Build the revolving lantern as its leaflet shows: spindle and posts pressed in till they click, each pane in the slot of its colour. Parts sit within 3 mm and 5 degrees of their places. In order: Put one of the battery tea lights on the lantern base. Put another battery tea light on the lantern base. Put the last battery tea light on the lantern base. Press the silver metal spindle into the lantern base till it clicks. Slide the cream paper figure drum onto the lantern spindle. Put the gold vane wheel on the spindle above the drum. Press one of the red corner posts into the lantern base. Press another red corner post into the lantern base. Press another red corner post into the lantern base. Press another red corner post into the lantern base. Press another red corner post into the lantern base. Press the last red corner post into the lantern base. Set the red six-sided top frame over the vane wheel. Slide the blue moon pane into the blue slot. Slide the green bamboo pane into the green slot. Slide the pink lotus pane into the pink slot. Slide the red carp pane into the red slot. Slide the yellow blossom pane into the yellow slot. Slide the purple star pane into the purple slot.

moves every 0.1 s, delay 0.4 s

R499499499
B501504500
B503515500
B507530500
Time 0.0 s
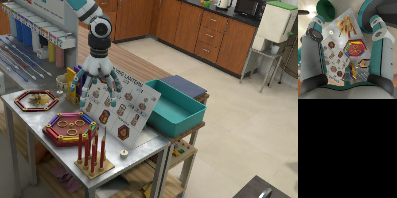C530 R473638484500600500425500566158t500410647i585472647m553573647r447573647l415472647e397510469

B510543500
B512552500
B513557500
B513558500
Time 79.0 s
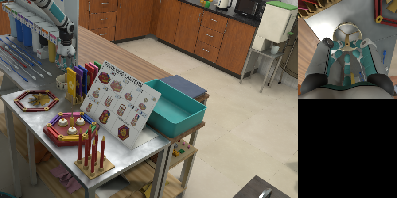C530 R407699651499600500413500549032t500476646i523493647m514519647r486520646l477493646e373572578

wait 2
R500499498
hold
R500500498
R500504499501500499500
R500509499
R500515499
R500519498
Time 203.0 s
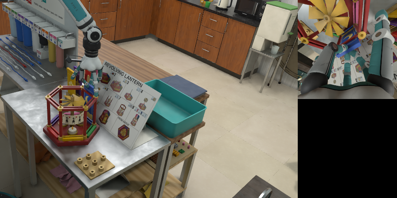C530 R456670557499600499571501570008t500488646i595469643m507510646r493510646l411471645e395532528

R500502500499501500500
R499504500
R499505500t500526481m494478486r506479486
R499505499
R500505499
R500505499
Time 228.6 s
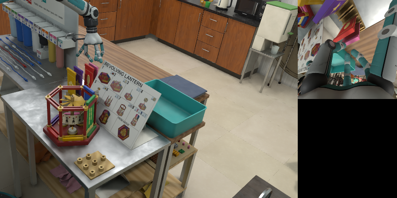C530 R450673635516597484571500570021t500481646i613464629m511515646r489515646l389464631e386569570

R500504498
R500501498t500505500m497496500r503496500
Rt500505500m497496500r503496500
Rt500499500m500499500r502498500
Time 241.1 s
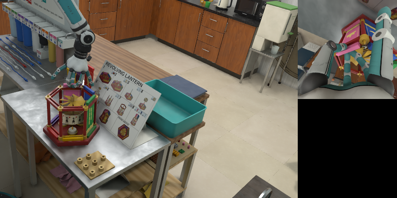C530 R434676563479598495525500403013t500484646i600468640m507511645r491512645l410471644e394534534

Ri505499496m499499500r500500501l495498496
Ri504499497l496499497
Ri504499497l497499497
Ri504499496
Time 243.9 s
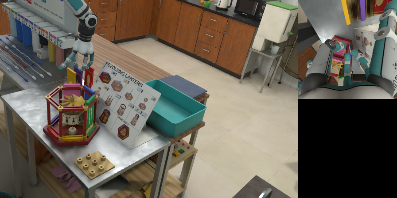C530 R439666592488599496593510465022t500481646i608465633m511515646r489515647l390464632e388536545

R502502524503482499500
R502502523502482498500
R502502523502481498500
R502502522502481498500
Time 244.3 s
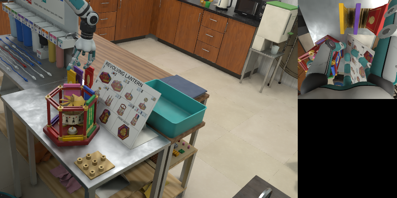C530 R440667602491600497599509489022t500481646i612464630m511515646r489515647l390464632e388539548

R502502521502482498500
R502502520502482498500
R502503519502482498500
R502502518502482498500
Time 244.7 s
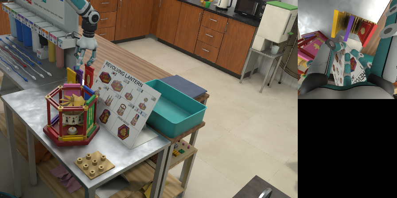C530 R441668612493600498598507517022t500481646i613464629m511515646r489515647l390464632e388544554

R501502516501483498500
R501502514501484498500
R501502510501486499500
R501501507501489499500
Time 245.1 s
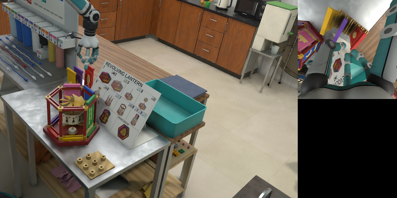C530 R443670622497600499589503545022t500481646i613464629m511515646r489515647l390464632e388550559

R501501505501491499500
R500501503501494500500
R500500501500496500500
R500499500
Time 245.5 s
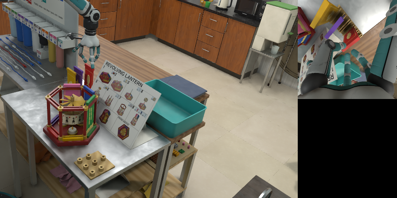C530 R444671628499600499578501563022t500481646i613464629m511515646r489515647l390464632e388554561

hold
hold
hold
R501499499501498500500
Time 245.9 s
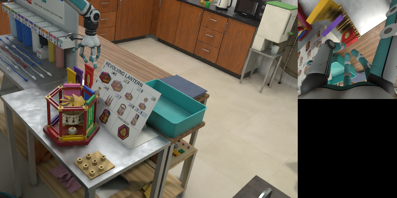C530 R444671629500600499573501568022t500481646i613464629m511515646r489515647l390464632e388555562

R501501499501497500500
R501507499
R500513499501499500500
R500517498
R500516498t500501500m499499500r501498500l497499497
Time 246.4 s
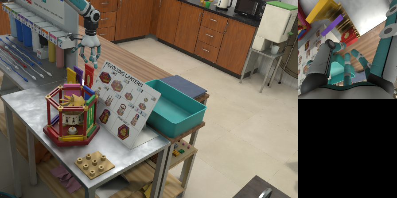C530 R444671629500600500572500569022t500481646i613464629m511515646r489515647l390464632e388555562

R500511498t500504500m497497500r503496500
R500507498t500504500r503495500
Rt500504500m497496500r503495500
Rt500504500m497496500r503495499
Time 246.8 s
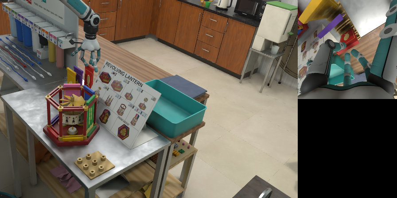C530 R444678629500600501571500570021t500481646i613464629m511515646r489515647l390464632e389559563

Rt500499500m497496500r501499499
Rt500499500m497495500
Rt500507497i498500501m497496497r504494497l498499498
Rt500514493i494501505m495493494r507490494l501500501
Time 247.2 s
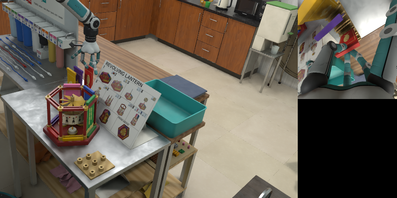C530 R444680629500600501571500570012t500485647i613464629m508512647r492511647l390464631e390560563

Rt500520488i494502505m492489490r510486490l504501504
R500495499t500526482i494502505m487482485r514480484l506502505
R500490499t500525481i494502505m487481484r514480483l507502505
R500484499t500525482i494502505r513479483l506502505
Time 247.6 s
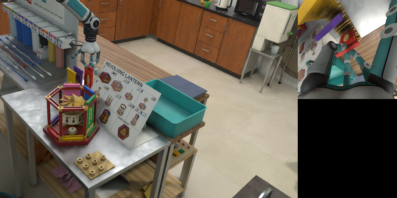C530 R444680629500600501571500570009t500486647i611464631m507510647r493509647l390464632e390560563

R499480498i494502504l506502504
R500477498i494502504l506502504
R500473499i494502504l504501502
R500466498i493502504l504502502
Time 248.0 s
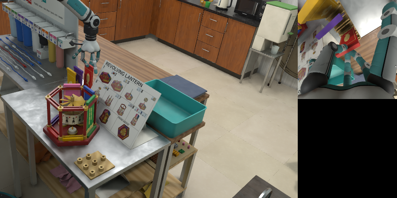C530 R444678629500600501571500570007t500488646i604466636m506509646r494509646l397466637e389559563

R500458497l504502502
R500450493i496502502l505502503
R501447489500501500500i496502502r513478483l505502503
R501449483
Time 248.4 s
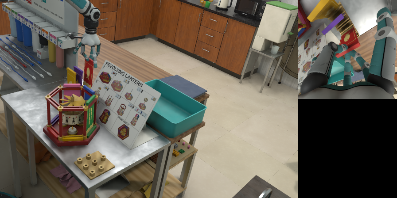C530 R444668629500600501571499570007t500488646i597468641m506509646r494509646l403468641e388554561

R501453476500502500500
R500459468
R500465462500502500500
R500472455
